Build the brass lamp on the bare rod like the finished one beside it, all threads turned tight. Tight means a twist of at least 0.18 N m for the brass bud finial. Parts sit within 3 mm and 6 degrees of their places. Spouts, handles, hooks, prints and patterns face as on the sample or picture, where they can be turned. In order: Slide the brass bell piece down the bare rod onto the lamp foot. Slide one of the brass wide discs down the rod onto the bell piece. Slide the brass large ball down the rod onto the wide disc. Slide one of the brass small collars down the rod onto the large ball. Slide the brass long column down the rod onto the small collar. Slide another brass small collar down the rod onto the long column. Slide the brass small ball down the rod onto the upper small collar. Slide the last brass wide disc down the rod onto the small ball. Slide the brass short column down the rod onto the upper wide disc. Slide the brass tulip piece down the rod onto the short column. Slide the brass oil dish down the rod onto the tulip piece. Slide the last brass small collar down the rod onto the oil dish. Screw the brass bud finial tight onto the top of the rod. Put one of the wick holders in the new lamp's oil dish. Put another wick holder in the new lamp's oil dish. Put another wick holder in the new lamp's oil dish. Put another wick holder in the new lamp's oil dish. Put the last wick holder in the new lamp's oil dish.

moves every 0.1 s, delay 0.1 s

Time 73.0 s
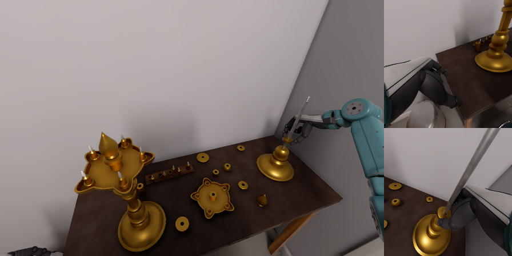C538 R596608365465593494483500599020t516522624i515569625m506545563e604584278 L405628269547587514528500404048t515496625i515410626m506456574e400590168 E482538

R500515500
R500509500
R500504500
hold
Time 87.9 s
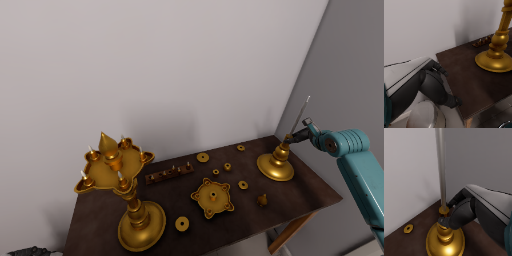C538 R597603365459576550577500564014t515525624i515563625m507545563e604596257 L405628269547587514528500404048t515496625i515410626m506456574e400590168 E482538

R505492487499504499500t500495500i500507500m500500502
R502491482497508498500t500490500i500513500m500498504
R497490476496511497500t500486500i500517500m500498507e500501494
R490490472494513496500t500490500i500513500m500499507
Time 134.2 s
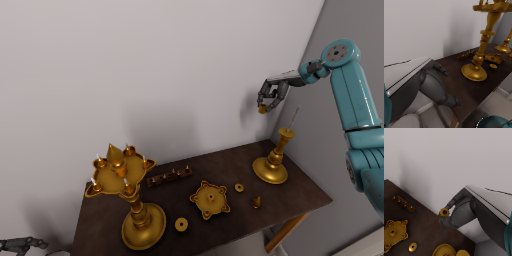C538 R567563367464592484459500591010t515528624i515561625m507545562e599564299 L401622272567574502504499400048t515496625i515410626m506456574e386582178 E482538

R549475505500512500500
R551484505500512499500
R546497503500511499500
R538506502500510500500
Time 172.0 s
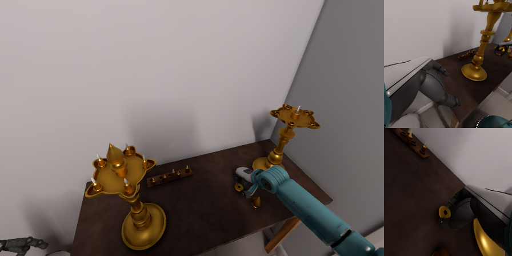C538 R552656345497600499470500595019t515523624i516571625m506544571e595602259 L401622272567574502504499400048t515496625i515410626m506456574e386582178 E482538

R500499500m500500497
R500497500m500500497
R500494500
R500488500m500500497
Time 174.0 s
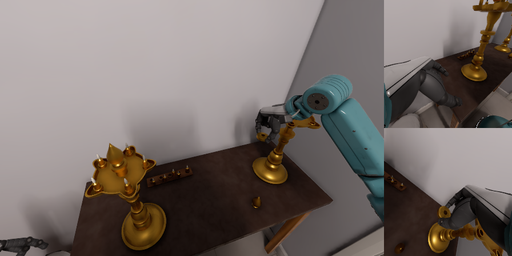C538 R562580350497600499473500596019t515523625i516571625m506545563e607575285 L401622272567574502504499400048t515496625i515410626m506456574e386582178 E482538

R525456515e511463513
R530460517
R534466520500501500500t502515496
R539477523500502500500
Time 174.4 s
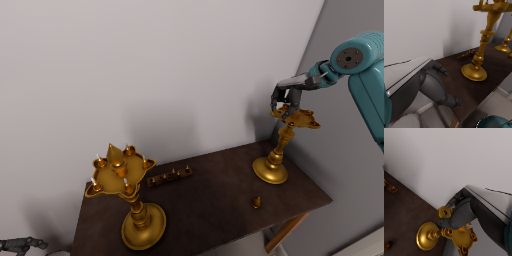C538 R573562357497600499473500596019t515523625i516571625m506545563e610561290 L401622272567574502504499400048t515496625i515410626m506456574e386582178 E482538

R541489525501504500500
R538502522501505500500
R531510517500505499500
R521512512500505499500
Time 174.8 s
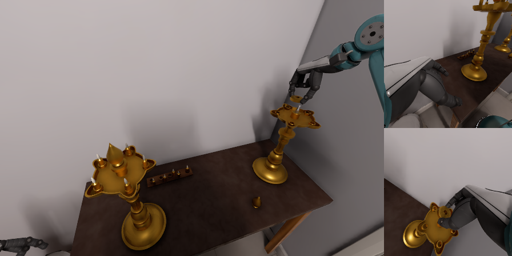C538 R590558366496600499478500598019t515524624i516571626m506545563e611557291 L401622272567574502504499400048t515496625i515410626m506456574e386582178 E482538

R513510508501504500500
R506506504501502500500
hold
hold
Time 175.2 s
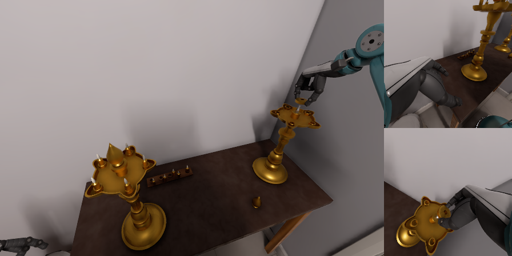C538 R595562369496600500483500598019t515524624i516571626m506545563e611558290 L401622272567574502504499400048t515496625i515410626m506456574e386582178 E482538

Rt503514497
hold
R500502499
R500504499
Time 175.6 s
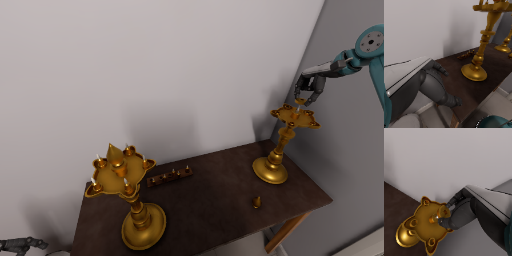C538 R595562369496600500483500598019t516524624i515571626m506545563e612558290 L401622272567574502504499400048t515496625i515410626m506456574e386582178 E482538

R500505499
R500505500
R500506500
R500505500
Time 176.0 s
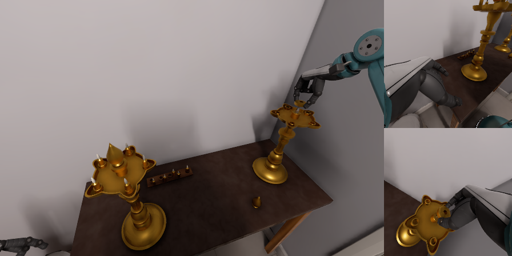C538 R595565369496600499483500598019t516524624i515571626m506545563e612559289 L401622272567574502504499400048t515496625i515410626m506456574e386582178 E482538

R500503500
hold
R500500500
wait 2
R501503500499500503500
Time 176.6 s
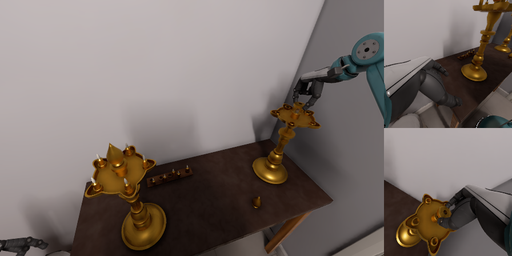C538 R595566369496600500483500598019t516524624i515571626m506545563e612559288 L401622272567574502504499400048t515496625i515410626m506456574e386582178 E482538

R501507500499500506500
R501509500499500508500
R502509500499500508500
R502508500498500508500
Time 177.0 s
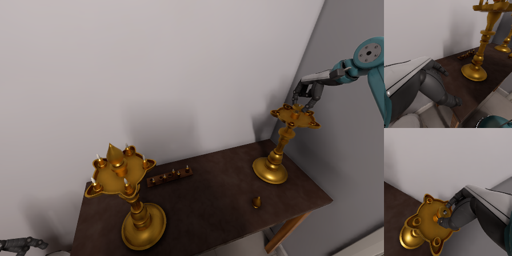C538 R595569369488599498483500599019t516524624i515571626m506545563e612562287 L401622272567574502504499400048t515496625i515410626m506456574e386582178 E482538

R501508500498500507500t500514497
R500505500499500505500
R500502500
hold
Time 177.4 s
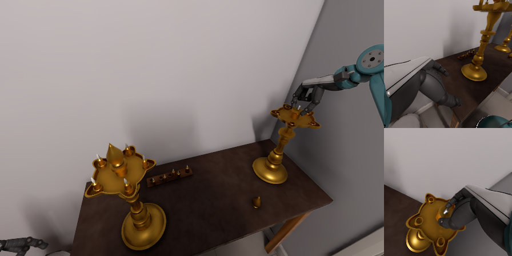C538 R595571369479598496483500599019t515524624i515571625m506545563e612563287 L401622272567574502504499400048t515496625i515410626m506456574e386582178 E482538

hold
hold
Rt502513498i501487497
R500499500t501506499i501494499
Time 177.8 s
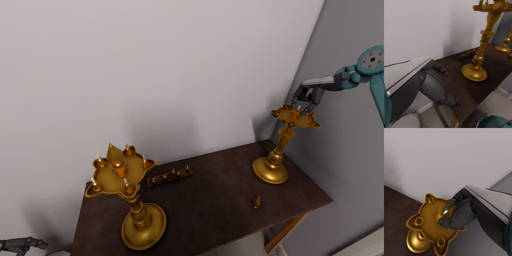C538 R595571369479598496483500599019t515524624i515571625m506545563e612563287 L401622272567574502504499400048t515496625i515410626m506456574e386582178 E482538

Rt500500499i500501500
R501498500t500499500
R504495501t500499500i500501500
R509492501t500498500i500502500
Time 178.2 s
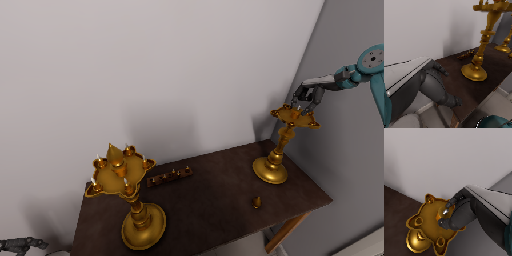C538 R596570369479598496483500599022t514522624i515572626m506545563e612562287 L401622272567574502504499400048t515496625i515410626m506456574e386582178 E482538

R513486498500502500500t500496500i500504500m500500501
R513478493500504500500t500491500i500509500m500499505
R505471483500504500500t501491500m500500506
R493469474500504500500m500500506
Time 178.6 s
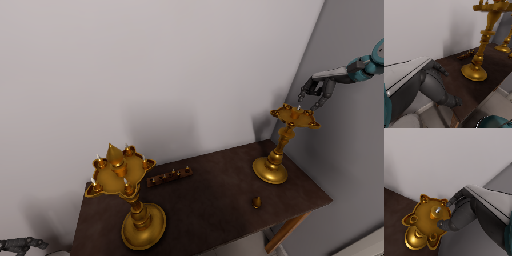C538 R600562366479598497487500599033t515514624i515580626m506544567e614558286 L401622272567574502504499400048t515496625i515410626m506456574e386582178 E482538

R477481469500501500500m500500506
R465497468500498500500t500499500m500499505e507509486
R459513470499496499500e505515484
R459524472499495498500e500522487
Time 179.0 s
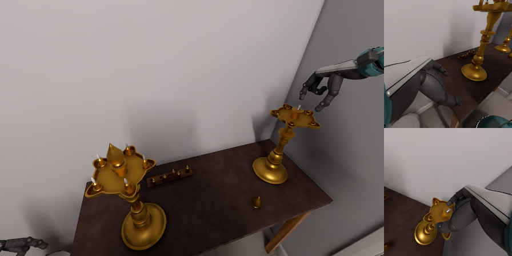C538 R587559353480598498486500599036t515511624i515582626m506543574e617561281 L401622272567574502504499400048t515496625i515410626m506456574e386582178 E482538

R462533475500495498500e495530488
R467539478500495498500
R472542480500495498500
R476545481500495497500
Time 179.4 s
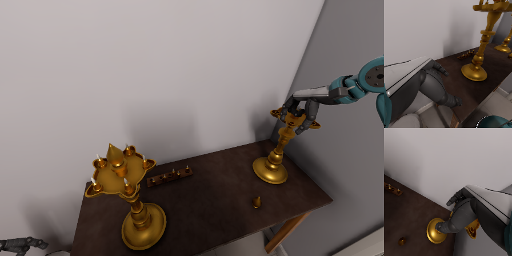C538 R573574343484599497479500598036t515511624i515582626m506543574e615574275 L401622272567574502504499400048t515496625i515410626m506456574e386582178 E482538

R480549483500495497500
R484551485501496497500
R488552485501497496500
R491552486501497496500
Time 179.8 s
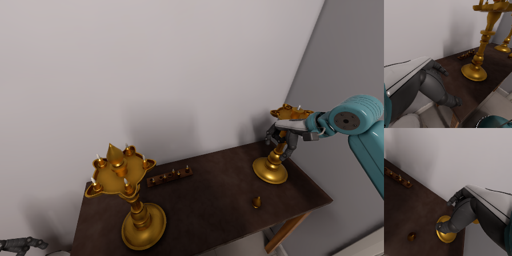C538 R566596336489599497474500596036t515511624i515582626m506543574e611587263 L401622272567574502504499400048t515496625i515410626m506456574e386582178 E482538

R494552486501497496500
R497553487501498496500
R500554487501499496500
R502553487501499496500
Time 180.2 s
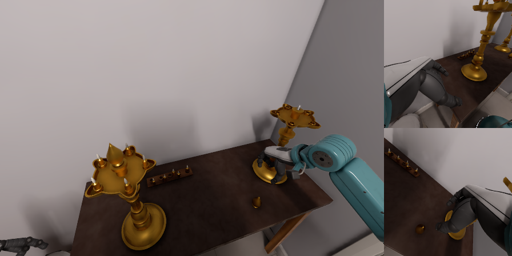C538 R564618331495600498471500596036t515511624i515582626m506543574e607594249 L401622272567574502504499400048t515496625i515410626m506456574e386582178 E482538

R503548488501499497500
R503541490501500497500
R503530493501500498500
R503520495501500498500
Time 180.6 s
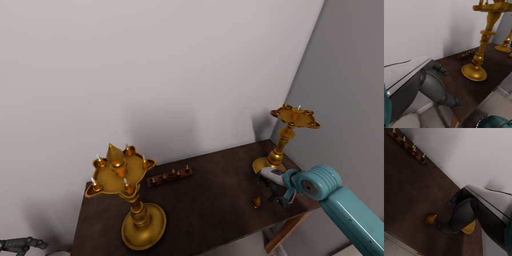C538 R566636326499600500470500595036t515511624i515582626m506543574e604597239 L401622272567574502504499400048t515496625i515410626m506456574e386582178 E482538

R502510498
hold
R500501500
hold
R499502500t500503500i500497500
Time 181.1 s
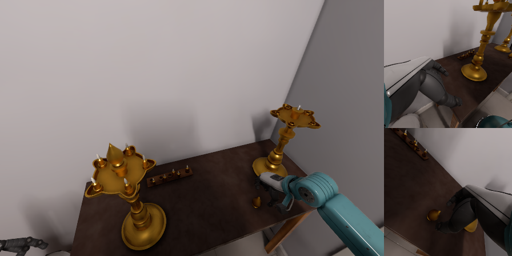C538 R566639326500600500470500595036t515511624i515582626m506543574e604598237 L401622272567574502504499400048t515496625i515410626m506456574e386582178 E482538

R496513501t500505500i500495500
R494525502t500505500
R494527502t500504500i500495500e487509498
R496522502t500504500i500495500e489507498
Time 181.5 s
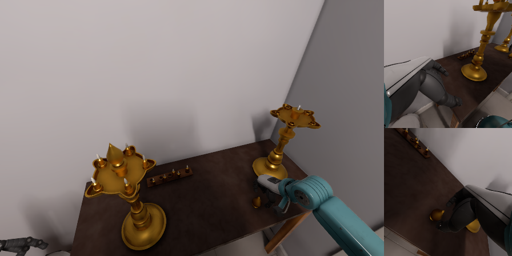C538 R565646326500600500470500595029t515516624i515577626m506543574e600600237 L401622272567574502504499400048t515496625i515410626m506456574e386582178 E482538

R498515500t500504500i500494500e494504499
R500509500t500504500i500494500e497502499
R500505500t500504500i500494500
R500502500t500504500i500494500
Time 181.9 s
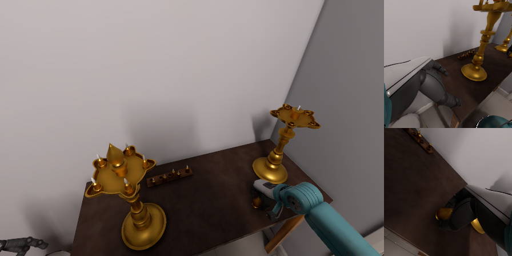C538 R564651327500600500470500595021t515520624i515570626m506543574e598602237 L401622272567574502504499400048t515496625i515410626m506456574e386582178 E482538

Rt500504500i500499500
Ri500495499
Rt500509498i501490497m500500498
Rt501515496i502484495m500500497
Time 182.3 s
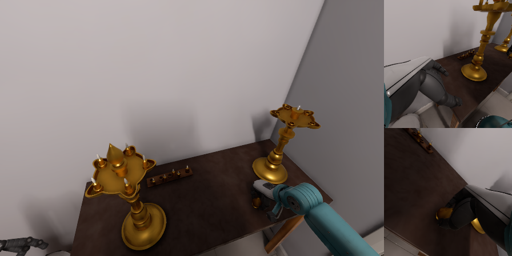C538 R564651327500600500470500595019t515522625i515568626m506543573e598602237 L401622272567574502504499400048t515496625i515410626m506456574e386582178 E482538

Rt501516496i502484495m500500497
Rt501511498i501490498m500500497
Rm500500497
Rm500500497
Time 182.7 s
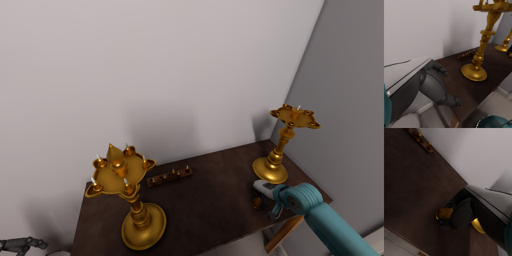C538 R564652327500600500470500595018t515522624i515567625m506543570e598602237 L401622272567574502504499400048t515496625i515410626m506456574e386582178 E482538

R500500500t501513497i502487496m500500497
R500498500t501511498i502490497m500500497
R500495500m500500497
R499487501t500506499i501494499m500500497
